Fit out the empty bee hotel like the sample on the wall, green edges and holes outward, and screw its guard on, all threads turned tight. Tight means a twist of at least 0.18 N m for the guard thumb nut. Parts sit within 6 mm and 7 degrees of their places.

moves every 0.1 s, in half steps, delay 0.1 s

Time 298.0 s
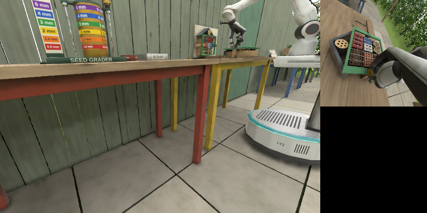C520 R682475597497600499600504505013t521550676i533587677m509581676r485561579l469560572e741379548

R504502501497558500500
R504502501497524500500
hold
hold
Rt503509498i499493498
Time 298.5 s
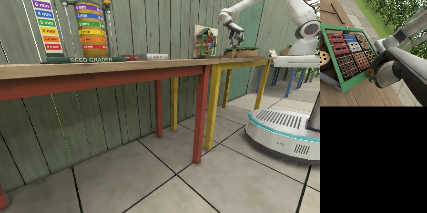C520 R682475597497600499593503464010t520550676i533586678m509576674r485561579l469560572e737383555

R503502500500500500500t501502500i500499500
Rt500499500i500501500m500501500
Rt500499499i500502500m500502500
Rt500499499i500503500m500503500
Rt501499499i500504500m500503500
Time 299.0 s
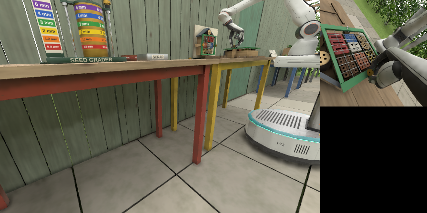C520 R682475597497600499593502464013t519547676i533587677m509577674r485561579l469560572e737383555

Rt501493501i500509501m500511502r500498503l501498503
Rt502492501i500511501m500512503r500498505l500498505
Rt501494501i501512502m500511503r501496507l501497508
Ri501510501m500506501r500498508l500499505
R504500501498500499500i501509501r500500506l500500504
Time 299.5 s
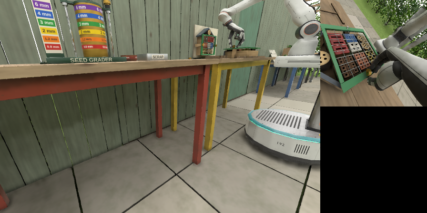C520 R682475597497600499593502464031t521539677i533594677m509590677r486558584l469557577e737383555

R505496506498500496500m500502500r500500506l501500502
R505494511497500493500i500502501r500500503l501500502
R504494512499500492500i500494500r500500503l501500502
R503498510i500491500l500500502
R502498504500502497500
